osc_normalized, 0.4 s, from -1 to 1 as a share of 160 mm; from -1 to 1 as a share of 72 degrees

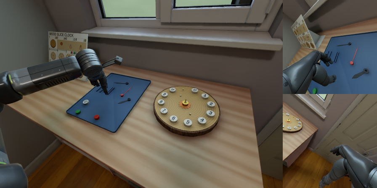R 299 -378 362, 1 0 -100, 100 0 1, 96, tips 15 -12 123, 21 106 124, 4 106 125, -13 107 122, -28 104 102. L 512 472 88, 1 0 -100, -65 -76 -1, 38, tips 15 -20 125, 24 -74 126, 6 -73 125, -10 -41 66, -21 -39 60. Base. Head 29 30. Camera 173 43 466, 64 41 -65, 47 -88 -10

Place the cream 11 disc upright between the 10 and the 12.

[-0.002, 0.002, 0.001, 0.000, 0.000, 0.000, -1.00, 0.000, 0.000, 0.000, 0.000, 0.000, 0.000, 0.000, 0.000, 0.000, 0.000, 0.000, 0.000, 0.000, 0.000, 0.000, -0.303, 0.509, -0.144, 0.002, -0.002, 0.416, 0.21, 0.000, 0.000, 0.000, 0.000, 0.000, 0.000, 0.000, 0.000, 0.000, 0.000, 0.000, 0.000, 0.000, 0.000, 0.000, 0.000, 0.000, 0.000, 0.000, 0.000]
